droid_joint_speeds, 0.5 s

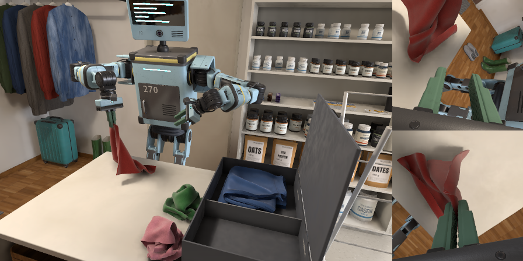R joints 102 19 -89 85 -89 83 1, 501 -37 1067, 7 12 -99, 91 -42 1, 4. L joints 74 72 -65 108 132 -68 151, 388 240 1092, -8 -81 -58, -79 -31 53, 31. Torso joints 509. Base. Camera 1453 667 1467, -90 -28 -35, -31 95 4

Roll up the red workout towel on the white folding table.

[0.18, 0.00, 0.14, 0.03, 0.19, 0.22, -0.23, 1.00, 0.00, 0.00, 0.00, 0.00, 0.00, 0.00, 0.00, 0.72, 0.000, 0.000, 0.000, 0.000]
